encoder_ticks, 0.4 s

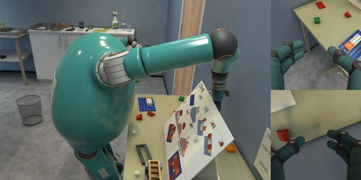R joints 117 52 -118 96 102 -46 5, 540 -150 894, 19 7 -98, 54 83 16, 42, tips 0 -30 146, 12 29 147, -12 29 147. L joints -5 60 32 118 103 -74 48, 377 365 969, 46 -62 -64, -81 -59 -1, 45, tips 0 31 146, 12 -31 146, -12 -30 147. Torso joints 465. Base. Camera -91 -897 1422, 25 87 -43, 97 -26 2
3381,2640,702,3139,3204,1522,2101,42,0,-30,146,12,29,147,-12,29,147,1989,2730,2409,3393,3217,1204,2589,45,0,31,146,12,-31,146,-12,-30,147,465,0,0,2048

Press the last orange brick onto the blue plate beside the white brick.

3412,2773,635,3240,3104,1511,1934,41,0,-30,146,12,29,147,-12,29,147,1989,2731,2409,3394,3217,1204,2590,45,0,31,146,12,-31,146,-12,-31,147,465,0,0,2048
